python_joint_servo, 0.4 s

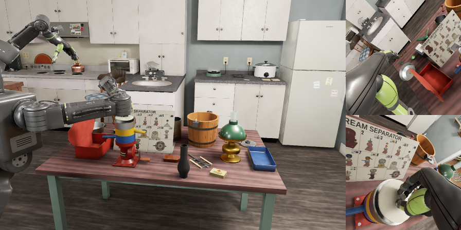R joints 93 39 -83 94 57 -88 73, 609 -201 311, 0 0 -100, 94 -35 0, 10, tips 15 33 124, 21 57 125, 4 57 126, -12 51 122, -28 53 109. L joints 131 23 -75 81 90 -106 58, 484 80 612, 0 0 -100, -100 0 0, 96, tips 15 29 113, 21 -122 114, 4 -122 115, -13 -123 111, -29 -119 91. Torso joints 429. Base. Camera -537 -1082 748, 86 42 -30, 44 -90 1
right.servo_j([1.632, 0.683, -1.443, 1.642, 0.987, -1.542, 1.277])
right.gripper.move(0.010)
right.move_thumb(0.015, 0.033, 0.124)
right.move_index(0.021, 0.057, 0.125)
right.move_middle(0.004, 0.057, 0.126)
right.move_ring(-0.012, 0.051, 0.122)
right.move_little(-0.028, 0.053, 0.109)
left.servo_j([2.283, 0.398, -1.317, 1.408, 1.563, -1.846, 1.013])
left.gripper.move(0.096)
left.move_thumb(0.015, 0.029, 0.113)
left.move_index(0.021, -0.122, 0.114)
left.move_middle(0.004, -0.122, 0.115)
left.move_ring(-0.013, -0.123, 0.111)
left.move_little(-0.029, -0.119, 0.091)
torso.move(0.429)
base.move(0.000, 0.000, 0.000)

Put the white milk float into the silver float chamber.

right.servo_j([1.625, 0.676, -1.458, 1.645, 0.956, -1.542, 1.284])
right.gripper.move(0.000)
right.move_thumb(0.015, 0.046, 0.121)
right.move_index(0.021, 0.051, 0.123)
right.move_middle(0.004, 0.049, 0.122)
left.move_thumb(0.016, 0.029, 0.113)
left.move_ring(-0.013, -0.123, 0.112)
